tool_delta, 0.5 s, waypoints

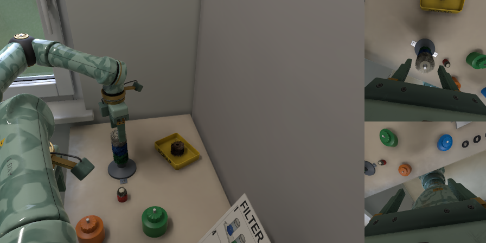R -223 485 339, 0 100 0, 8 0 -100, 110. L -178 610 733, 0 100 -1, 48 -1 -88, 68. Base. Camera 786, 3 61 79, 100 -5 0

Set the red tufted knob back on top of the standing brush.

R500500500 L478572473500500492500 B500500500
